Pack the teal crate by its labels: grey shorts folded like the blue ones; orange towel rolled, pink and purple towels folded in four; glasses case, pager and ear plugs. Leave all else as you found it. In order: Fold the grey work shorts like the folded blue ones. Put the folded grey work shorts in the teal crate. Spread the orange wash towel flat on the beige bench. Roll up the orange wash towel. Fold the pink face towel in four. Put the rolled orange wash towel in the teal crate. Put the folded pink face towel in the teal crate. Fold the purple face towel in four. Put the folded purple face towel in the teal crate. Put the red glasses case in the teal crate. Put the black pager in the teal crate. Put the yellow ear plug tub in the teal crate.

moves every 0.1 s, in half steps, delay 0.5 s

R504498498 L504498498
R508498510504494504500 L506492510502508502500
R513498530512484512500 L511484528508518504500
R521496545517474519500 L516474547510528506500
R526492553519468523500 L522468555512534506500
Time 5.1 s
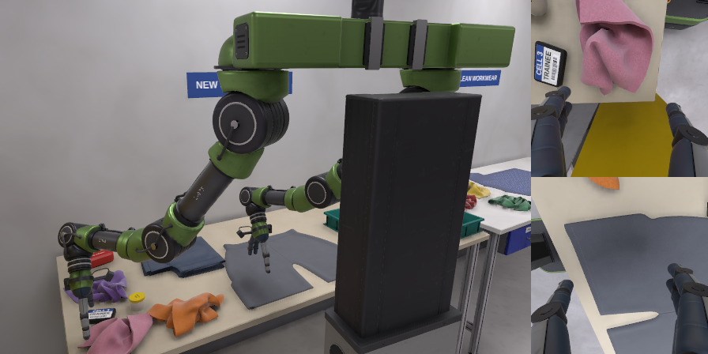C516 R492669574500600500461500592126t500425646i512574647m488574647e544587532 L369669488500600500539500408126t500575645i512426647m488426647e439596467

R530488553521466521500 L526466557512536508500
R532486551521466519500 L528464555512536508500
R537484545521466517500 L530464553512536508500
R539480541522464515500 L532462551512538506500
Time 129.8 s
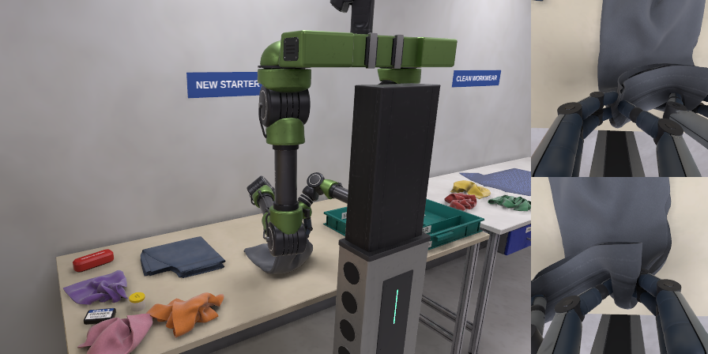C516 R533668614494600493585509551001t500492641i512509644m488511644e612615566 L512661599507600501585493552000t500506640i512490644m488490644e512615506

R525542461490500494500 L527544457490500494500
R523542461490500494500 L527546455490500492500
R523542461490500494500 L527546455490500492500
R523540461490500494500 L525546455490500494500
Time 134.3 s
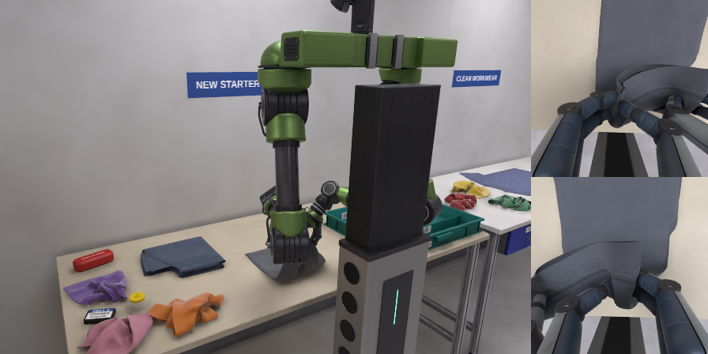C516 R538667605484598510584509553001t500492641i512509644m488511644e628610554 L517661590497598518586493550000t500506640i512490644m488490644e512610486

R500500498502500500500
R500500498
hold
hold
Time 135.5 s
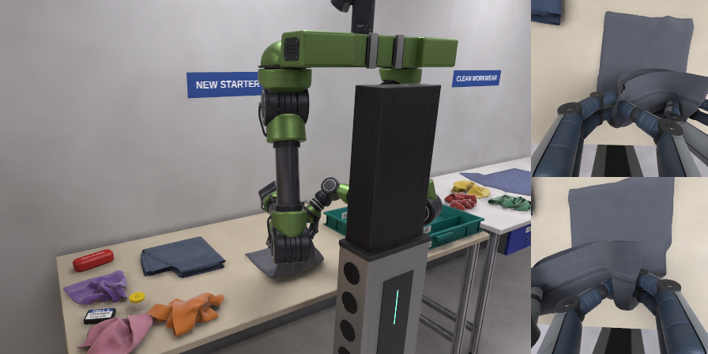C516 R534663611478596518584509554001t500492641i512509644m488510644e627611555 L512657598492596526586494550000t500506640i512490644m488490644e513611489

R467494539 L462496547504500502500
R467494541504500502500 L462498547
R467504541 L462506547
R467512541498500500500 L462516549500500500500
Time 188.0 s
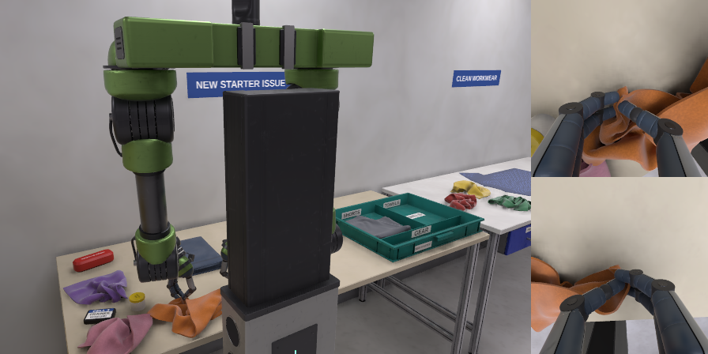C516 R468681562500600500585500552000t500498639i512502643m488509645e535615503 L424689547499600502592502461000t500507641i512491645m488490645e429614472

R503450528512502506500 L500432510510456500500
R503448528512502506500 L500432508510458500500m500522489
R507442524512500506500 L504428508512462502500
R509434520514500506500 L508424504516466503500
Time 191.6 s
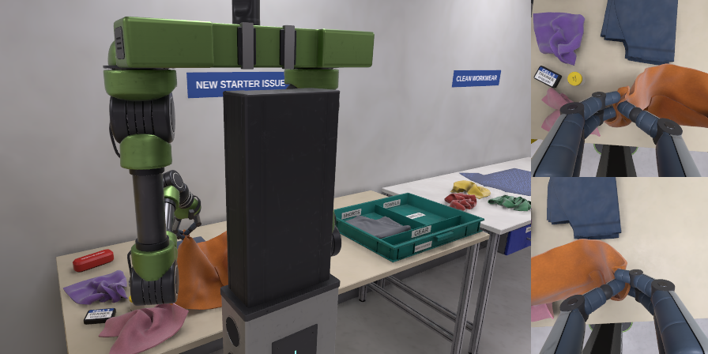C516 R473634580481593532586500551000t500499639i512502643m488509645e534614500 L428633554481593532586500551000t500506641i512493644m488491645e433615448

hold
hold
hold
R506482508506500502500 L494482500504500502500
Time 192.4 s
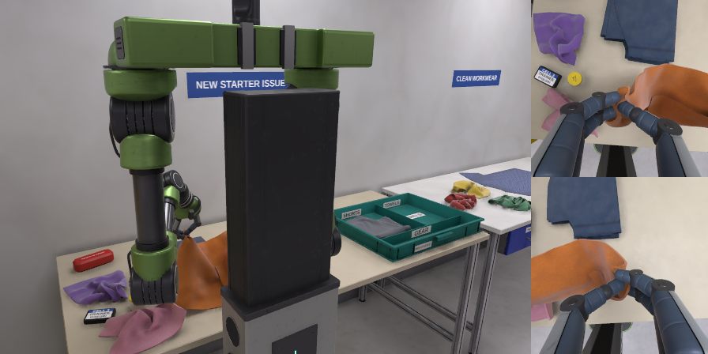C516 R473634580481593532586500551000t500499639i512502643m488509645e534614500 L428633554481593532586500551000t500506641i512493644m488491645e433615448

R515444529514500508500 L478446505516500509500
R519456527514500506500 L478456501512500506500
R523466525512500506500 L476466495510500506500i500520489
R527474523510502504500 L476474491510500506500
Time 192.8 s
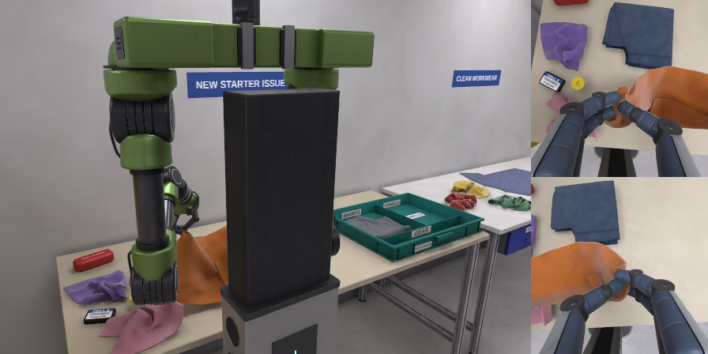C516 R475627584478590537586500551000t500499639i512502643m488509645e532614500 L425627555478590537586500551000t500506641i512493644m488491645e433615449

R529478523508500504500 L474478489510500506500
R531480523508500504500m500476488 L474480489508500506500
R531480523508500504500 L474480489508500504500
R531480523508502504500 L474480491508500504500
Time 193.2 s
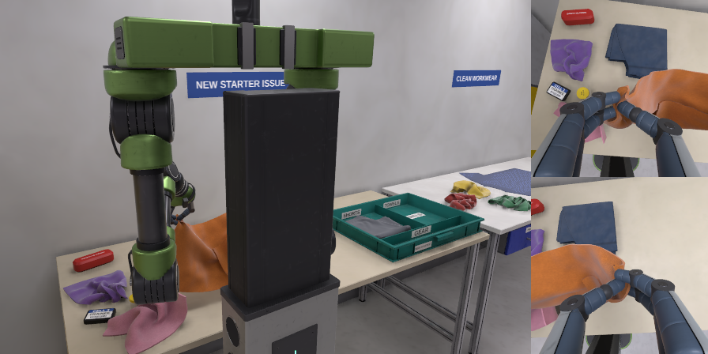C516 R477620588474586543586500551000t500499639i512502643m488509645e531615502 L422620556475587543586500551000t500506641i512493644m488491645e433615450

R529482523508500504500 L476480491508498504500
R522486515i500484491 L482486493
R512492508504500502500 L490490494
L496496496502500502500
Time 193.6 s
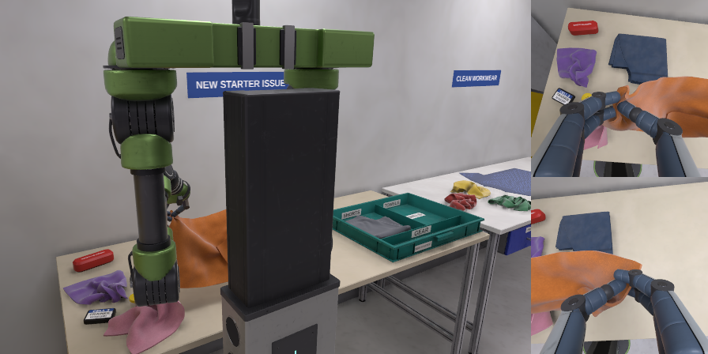C516 R482616593472583548586500551000t500500639i512501643m488508646e529615504 L417616555472583547586500551000t500506641i512493644m488491645e434615448

hold
R502498498m500476487
Rt500518488
hold
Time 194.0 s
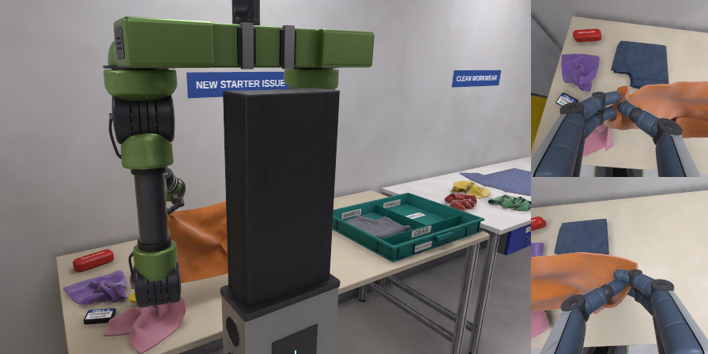C516 R485614596470581550586500551000t500500639i512501643m488508646e528615505 L414614554470581550586500551000t500506641i512493644m488491645e435615447

hold
hold
hold
hold
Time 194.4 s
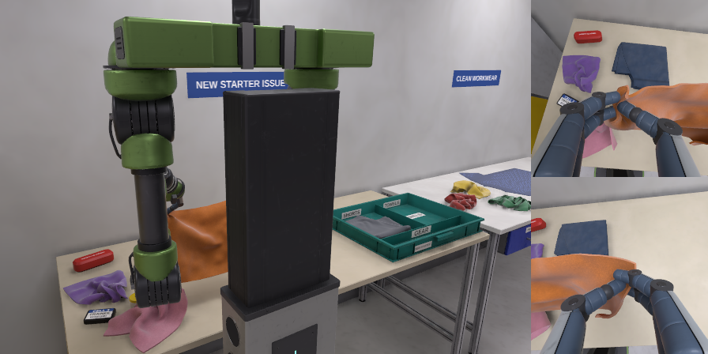C516 R486614596470581551586500551000t500500639i512501643m488508646e528615505 L413614554470581550586500551000t500506641i512493644m488491645e435615447

hold
hold
hold
hold
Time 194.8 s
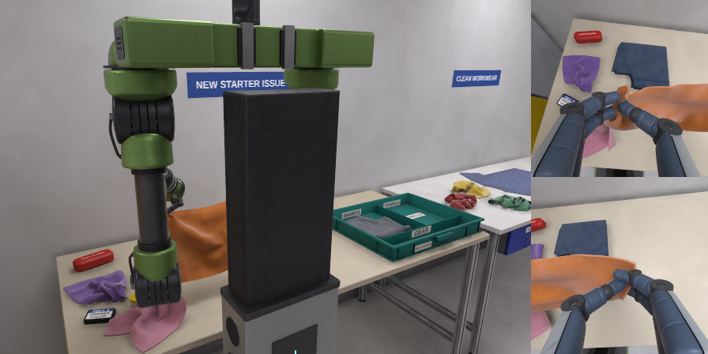C516 R486614597470581551586500551000t500500639i512501643m488508646e528615505 L413614554470581550586500551000t500506641i512493644m488491645e435615447

hold
hold
hold
hold
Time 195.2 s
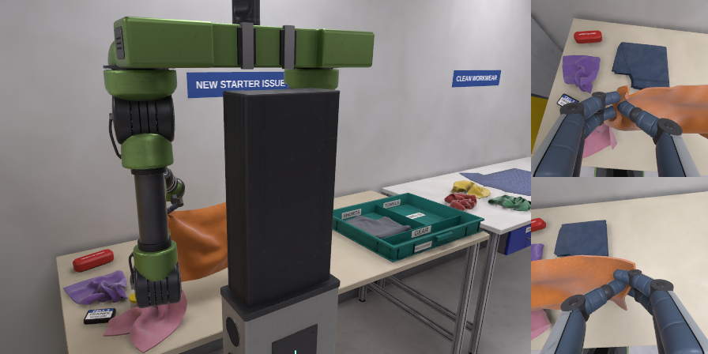C516 R486614597470581551586500551000t500500639i512501643m488508646e528615505 L413614554470581550586500551000t500506641i512493644m488491645e435615447

hold
hold
hold
hold
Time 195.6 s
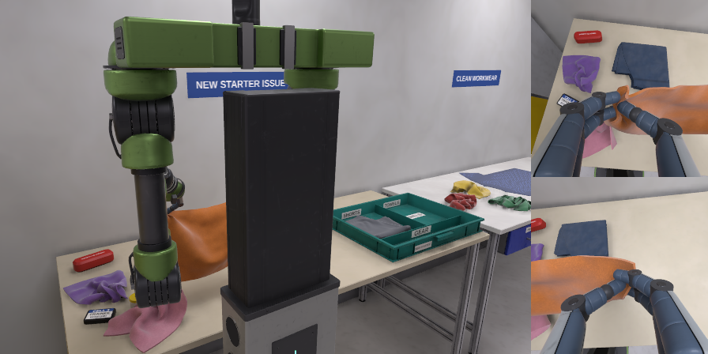C516 R486614597470581551586500551000t500500639i512501643m488508646e528615505 L413614554470581550586500551000t500506641i512493644m488491645e435615447

hold
hold
hold
hold
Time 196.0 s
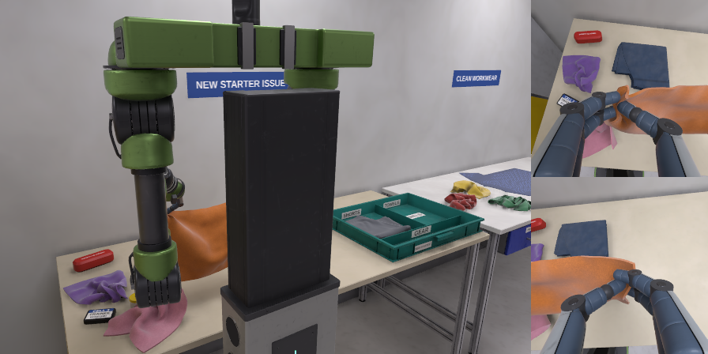C516 R486614597470581551586500551000t500500639i512501643m488508646e528615505 L413614554470581550586500551000t500506641i512493644m488491645e435615447

hold
hold
hold
hold
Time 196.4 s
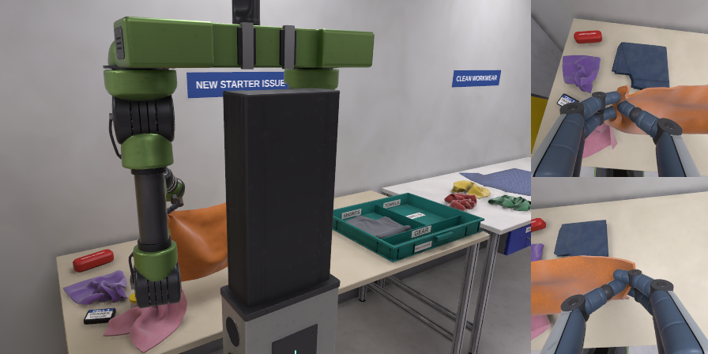C516 R486614597470581551586500551000t500500639i512501643m488508646e528615505 L413614554470581550586500551000t500506641i512493644m488491645e435615447

hold
hold
B499497500
B498490500
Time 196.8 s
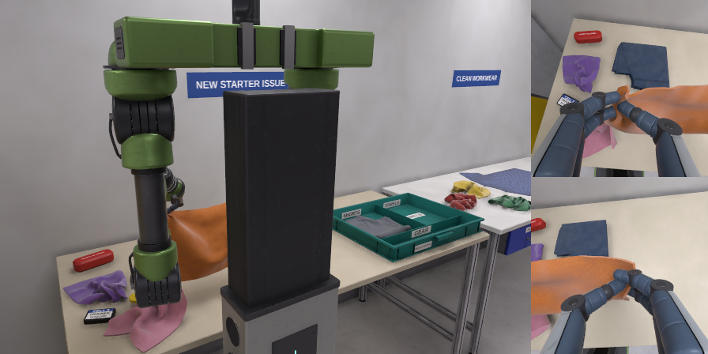C516 R486614597470581551586500551000t500500639i512501643m488508646e528615505 L413614554470581550586500551000t500506641i512493644m488491645e435615447

B496480499
L510498500500500500500 B493470499
B491461499
B490454499
B489448499
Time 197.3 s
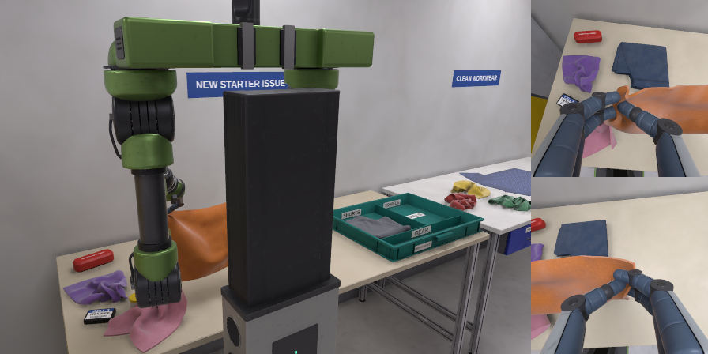C516 R487614597470581551586500551000t500500639i512501643m488508646e530615506 L414614554470581550586500551000t500506641i512493644m488491645e437615447

B488443499
B487440498
L500498498 B486438498
B486437499
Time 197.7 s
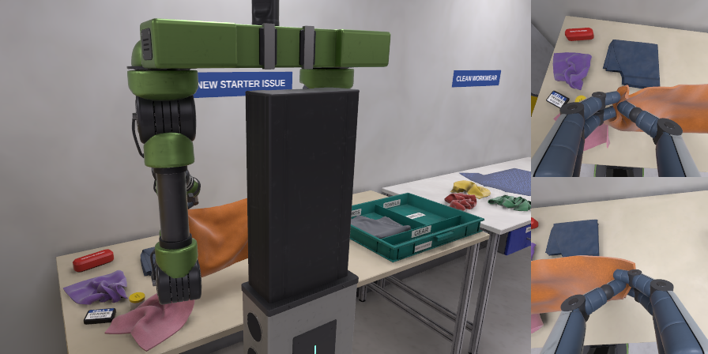C516 R501614601470581551586500550000t500500639i512501643m488508646e540615509 L428614559470581551586500551000t500506641i512493644m488491645e447615451

B487438499
B487441498
B488446498
B489451499
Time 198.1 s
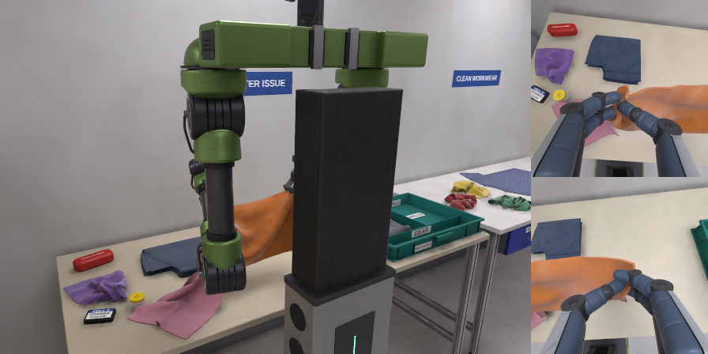C516 R526614610471581551587500550000t500500639i512501643m488508646e564615517 L454614568470581551586500550000t500506641i512493644m488491645e471615459

B491458499
B493465499
B495474499
B496484500
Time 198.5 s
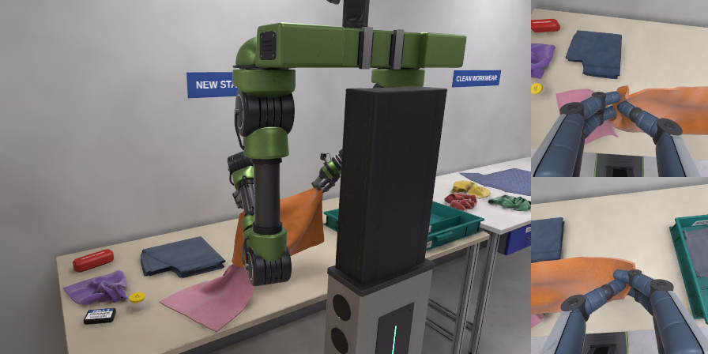C516 R557614620470581551587500550000t500500639i512501643m488508646e597615528 L484613578470581551587500550000t500506641i512493644m488491645e503615471

B498493500
hold
hold
hold
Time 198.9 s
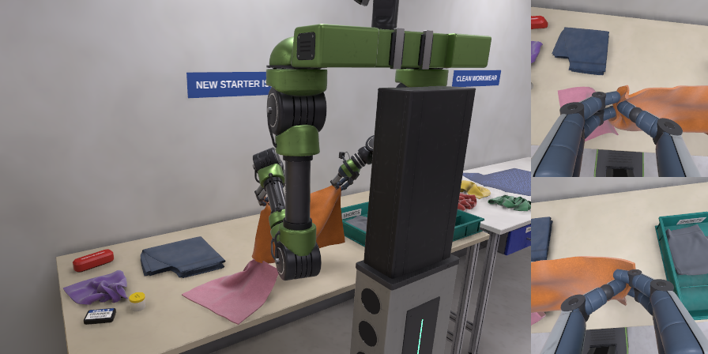C516 R571614625471581551587500550000t500500639i512501643m488508646e610615532 L498613583470581551587500550000t500506641i512493644m488491645e516615475

hold
L506498500
hold
hold
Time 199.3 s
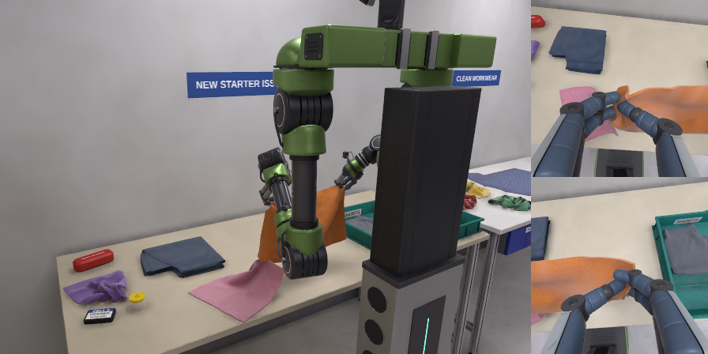C516 R573614625471581551587500550000t500500639i512501643m488508646e614615533 L500614583471581551587500550000t500506641i512493644m488491645e520615476

hold
R498498496
hold
hold
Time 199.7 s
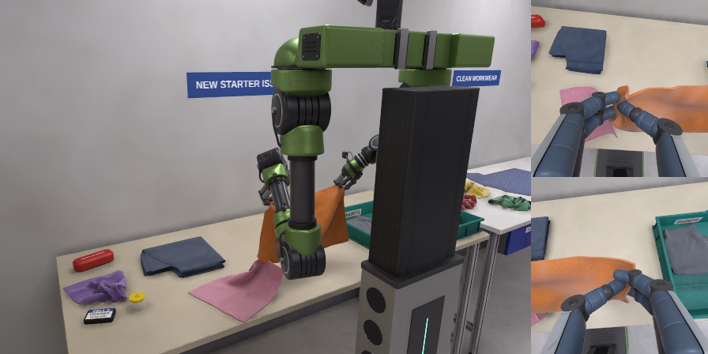C516 R573614625471581551587500549000t500500639i512501643m488508646e614615533 L501614584471581551587500550000t500506641i512493644m488491645e520615476

hold
hold
hold
hold
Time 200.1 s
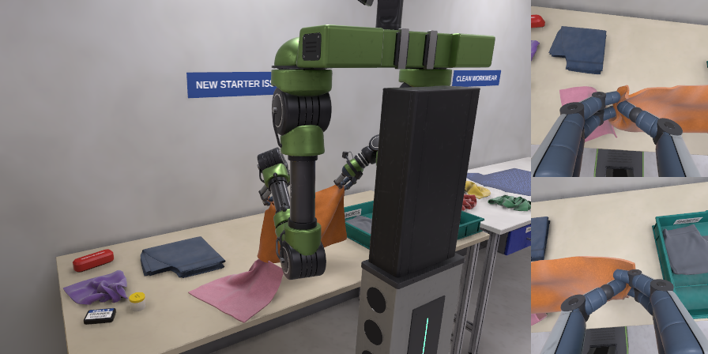C516 R573614625471581551587500549000t500500639i512501643m488508646e614615533 L500614584471581551587500550000t500506641i512493644m488491645e520615476

hold
hold
hold
hold
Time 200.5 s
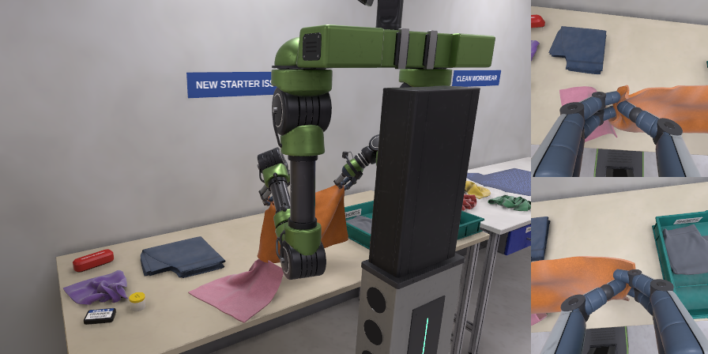C516 R573614625471581551587500549000t500500639i512501643m488508646e614615533 L501614584471581551587500550000t500506641i512493644m488491645e520615476

hold
hold
R504520498494500496500 L502520496494500496500
R506542498488500494500 L502544496490500494500
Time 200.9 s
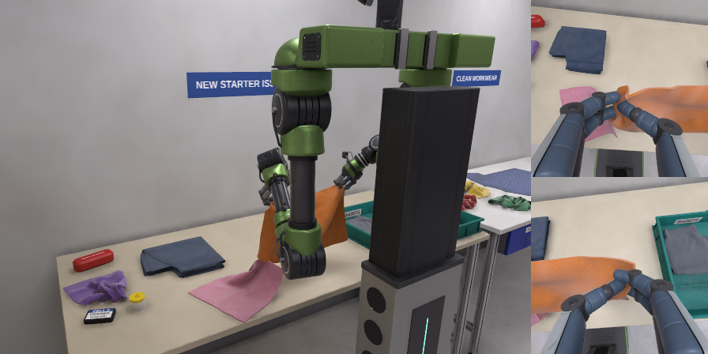C516 R573614625471581551587500549000t500500639i512501643m488508646e614615533 L501614584471581551587500550000t500506641i512493644m488491645e520615476

R506560500484498491500 L502560494484500491500
R508566500484498489500 L502568494484500489500
R508568500482498489500 L502568494482498489500
R508568500482500489500 L502570496482498489500
R500564508484500491500 L498566504484500491500
R493562516488500494500 L492564514488500494500
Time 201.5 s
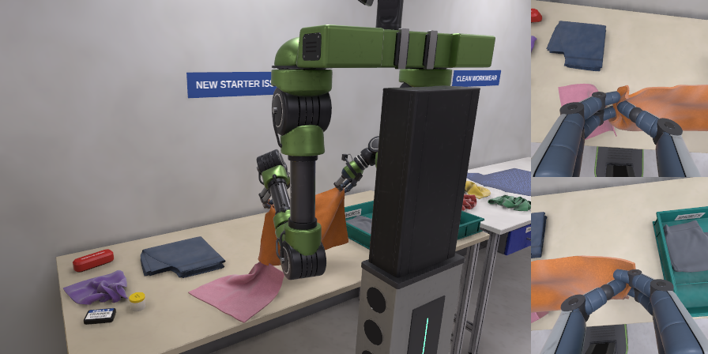C516 R574618625472583548587500550000t500500639i512501643m488508646e614615534 L501618583472583548587500550000t500506641i512493644m488491645e520615476

R487560524490500494500 L485560522490500494500
R483560525492500494500 L483560527492500496500
R483560527492500494500 L483560527492500496500
R483560527492500496500 L483560527492500496500
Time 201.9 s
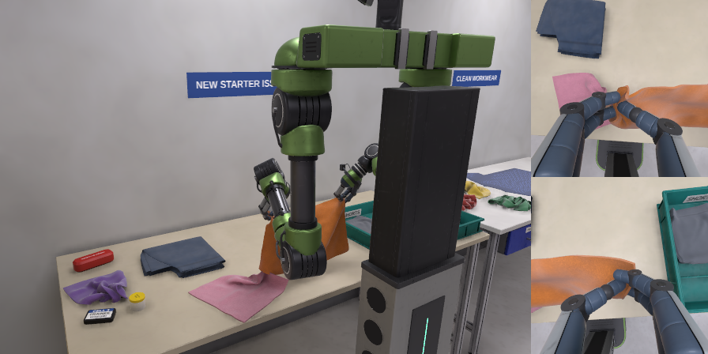C516 R575631626477590538586500550000t500500639i512501643m488508646e614615535 L501630583478590538586500550000t500506641i512493644m488491645e520615477

R483558527492500496500 L483558527492500494500
R483560527492500496500 L483560527492500494500
R483558527492500496500 L483558527492500494500
R483560527492500496500 L483560529492500496500
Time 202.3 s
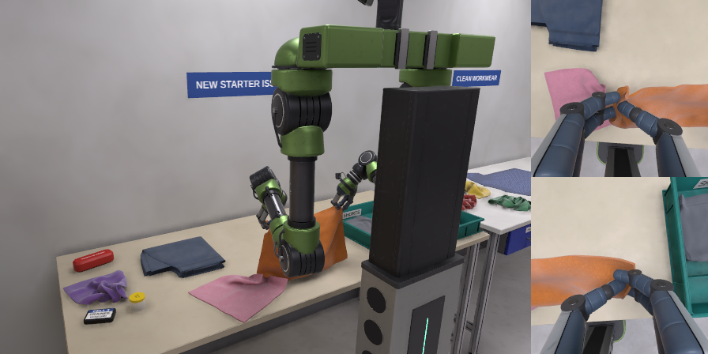C516 R573639629480592534586500550000t500500639i512501643m488508646e614615538 L499639586480592534587500550000t500506641i512493644m488491645e520615480

R479560531492500496500 L481560533492500496500
R477564535492500496500 L477564537492500496500
R475564541494500496500 L475564539494500496500
R475564543494500496500 L475564541494500496500
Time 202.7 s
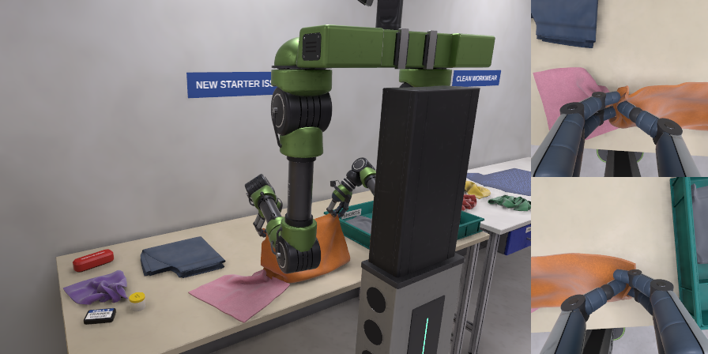C516 R570649634483594530586500550000t500500639i512501643m488508646e613616543 L496649591483594530587500550000t500506641i512493644m488491645e518616485

R475564541494500496500 L475564541494500496500
R477560539494500496500 L475560539494500496500
R483542527 L483544527
hold
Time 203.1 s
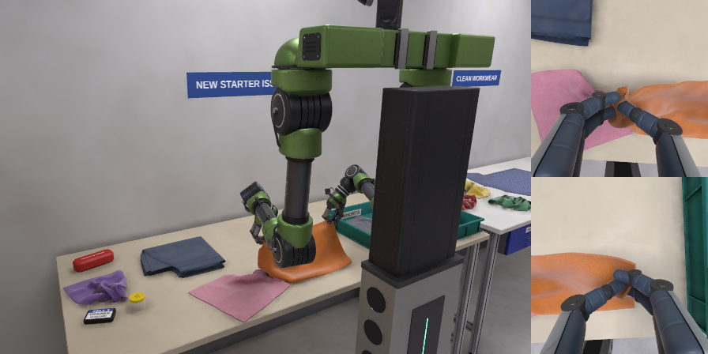C516 R566661641485596525586500550000t500500639i512501643m488508646e610615552 L492661598486596525587500550000t500506641i512493644m488491645e515615494

L496508504
R500500498
L500498498
hold
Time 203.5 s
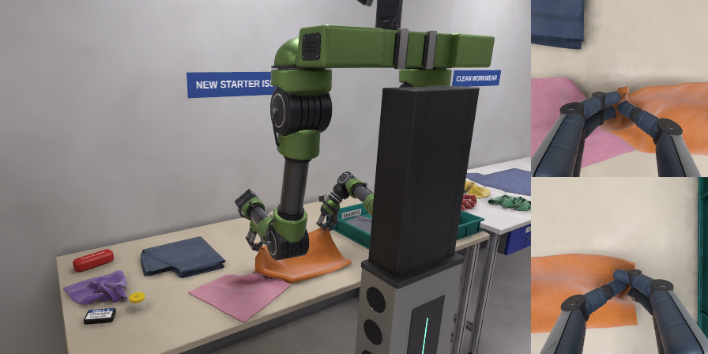C516 R562671647488597521586500550000t500500639i512501643m488508646e608614561 L488671604488597521587500550000t500506641i512493644m488491645e511614503

hold
B503500500
B512500500
B525500500
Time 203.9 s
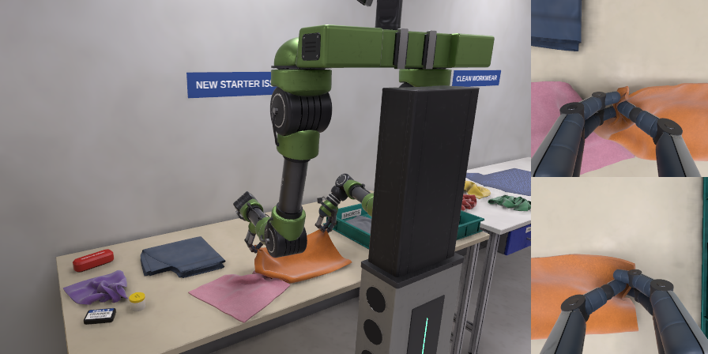C516 R562672648488597521586500550000t500500639i512501643m488508646e607613562 L488672605488597522587500550000t500506641i512493644m488491645e511614504

L498502502498498500500 B536500500
B543499500
B545499500
B544500500
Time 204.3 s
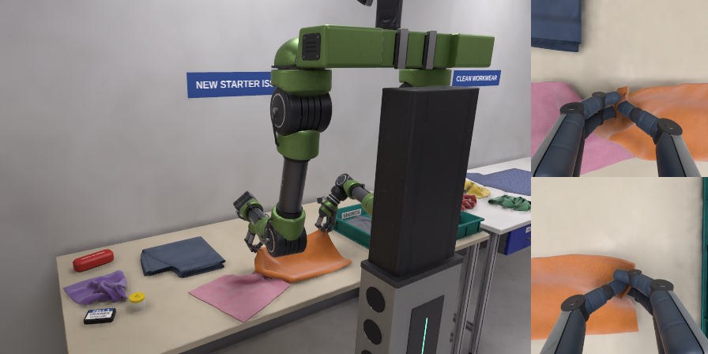C516 R561672649488597521586500550000t500500639i512501643m488508646e606613564 L487672606488597522587500550000t500506641i512493644m488491645e510614506

L502496496 B538500500
B528500500
B515500500
R504494492
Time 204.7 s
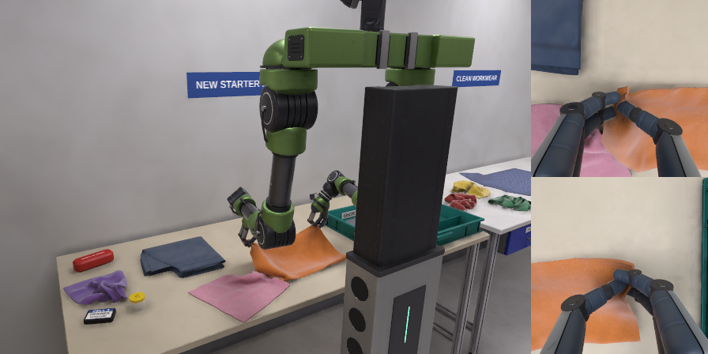C516 R553672663488597521586500550000t500500639i512501643m488508646e600613575 L479672620488597521586500550000t500506641i512493644m488491645e504614517

hold
hold
hold
hold
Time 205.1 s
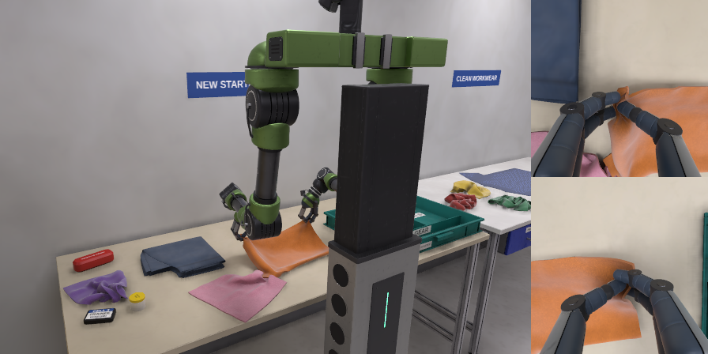C516 R545673677488597521586500550000t500500639i512501643m488508646e591614589 L471673634488597520586500551000t500506641i512493644m488491645e495614532

hold
hold
hold
hold
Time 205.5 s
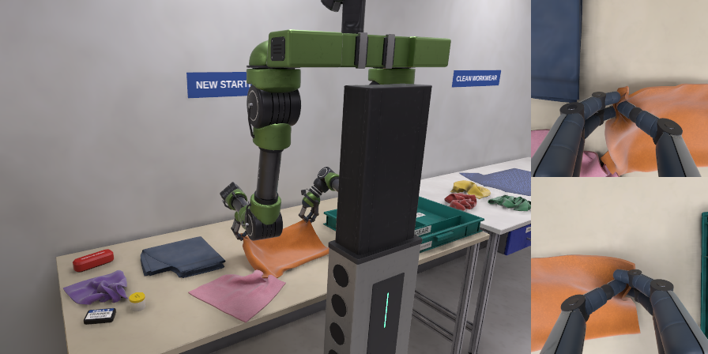C516 R546672675488597521586500550000t500500639i512501643m488508646e591613590 L472672633487597521586500551000t500506641i512493644m488491645e495614532

R496512506 L496514506
R487530518498500498500 L487530516498500498500
R481544525496500498500 L483544523496500498500
R481548527496500498500 L481548527496500498500
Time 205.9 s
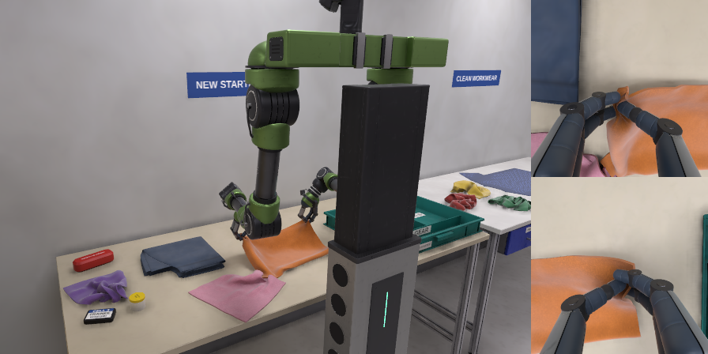C516 R545672677488597521586500550000t500500639i512501643m488508646e591613590 L471672634488597521586500551000t500506641i512493644m488491645e495614532

R481548525496500498500 L481548525496500498500
R483546523 L483546523
R485546522496500498500 L485546522496500498500
R485546522496500498500 L487548520496500496500
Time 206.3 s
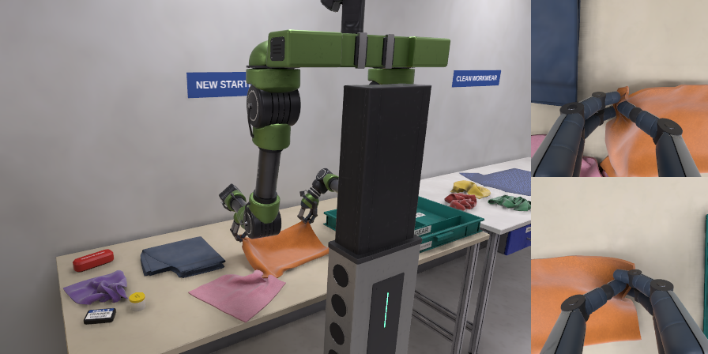C516 R545675678488597521586500550000t500500639i512501643m488508646e591613592 L471675635488597520586500551000t500506641i512493644m488491645e494613534

R485546522496500498500 L485546522496500496500
R487544520496500498500 L485544520496500498500
R492530514 L490532514
R496516506498500498500
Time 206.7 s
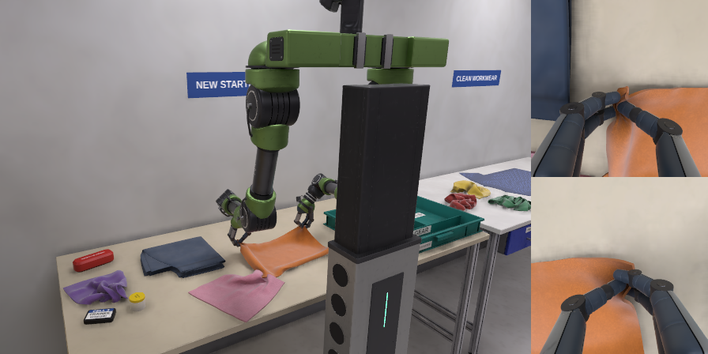C516 R541684683489598518586500550000t500500639i512501643m488508646e587610601 L467684640489598518586500551000t500506641i512493644m488491645e490611542

hold
hold
hold
hold
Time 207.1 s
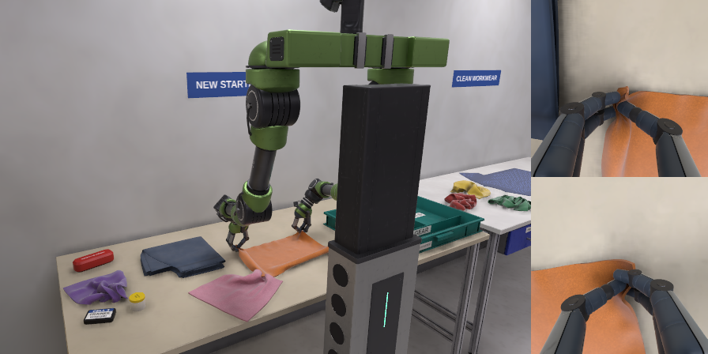C516 R539691686491598516586500550000t500500639i512501643m488508646e585607607 L465691643491598516586500550000t500506641i512493644m488491645e487608549

hold
hold
R502496500t500515491i500488493m500479489 L492496494t500481489i500517491m500519490
R504494500t500504499i500497499m500489495 L486494490t500492497i500507497m500509496
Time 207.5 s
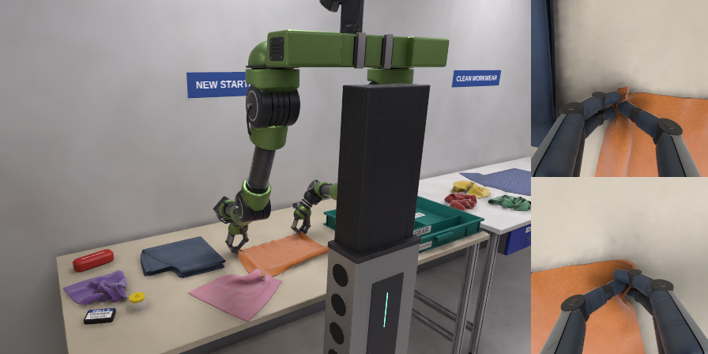C516 R539692687491598515586500550000t500500639i512501643m488508646e584606610 L465692643491598515586500550000t500506641i512493644m488491645e486607551

R504492500t500483505i500517503m500509500 L484494487t500512504i500489502m500491501
R504492500t500485506i500513503m500506500 L484494489t500512504i500490502m500492501
Rt500474507i500519503m500515501 L486494490t500523504i500481501m500483501
R504492500t500489503i500507502m500507501 L488492492t500510502i500493501m500493501
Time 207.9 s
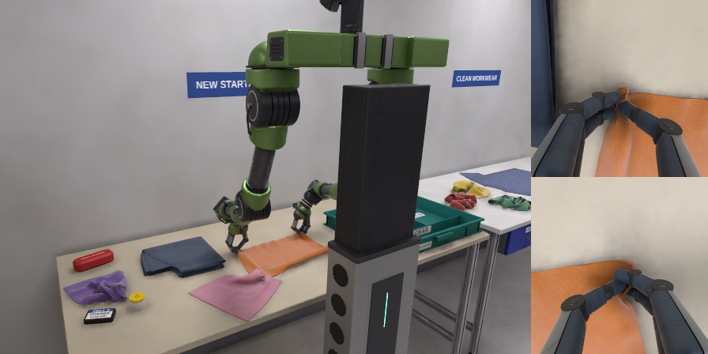C516 R539693687491598515586500550000t500500639i512501643m488508646e584606610 L465693644491598515586500550000t500506641i512493644m488491645e486607551

R504482498t500488501i500512501m500511501 L490482490t500511500i500490500m500490500
R504468492t500486500i500516500m500515500 L492468486t500512500i500488500m500488500
R505450478502500500500 L501450476
R505436462 L511436466502500500500
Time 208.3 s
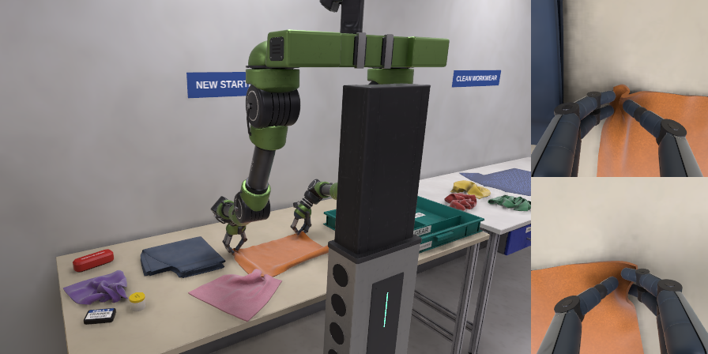C516 R540692687491598515586500550015t500484645i512515646m488516646e584606610 L462692642491598515586500550020t500519645i512482646m488482646e486607550

R504428452502500502500i500504500 L519428461
R504424446502500502500 L523424459502500502500
R504424446502500502500 L523424459502500502500
R506424446502500502500 L523424459
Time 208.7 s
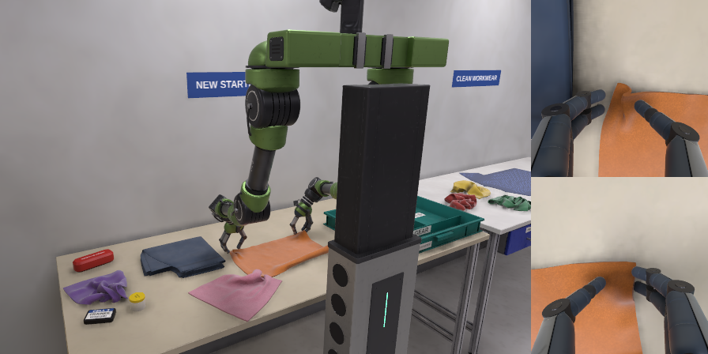C516 R540688687491598515586500550047t500467646i512531647m488531647e585607607 L461688640491598515586500550049t500534645i512468647m488468647e486609547

R506424448502500502500 L523424459502500500500
R506428450502500502500 L523428461502500500500
R503448462502500500500 L517448471
R503470478 L509470482
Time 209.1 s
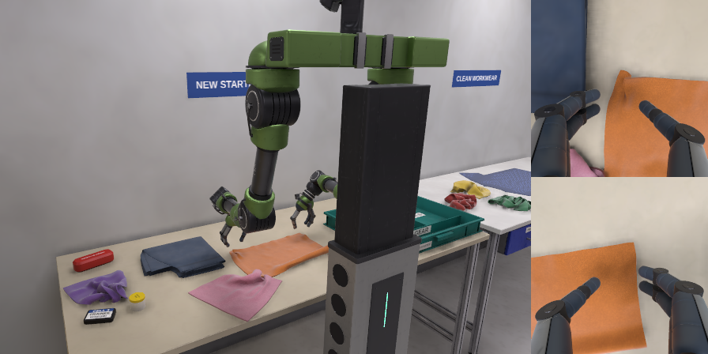C516 R541677680490598517586500550053t500464646i512534647m488535647e587611599 L464677635490598517586500550054t500536645i512465646m488466647e490611540

hold
hold
hold
hold
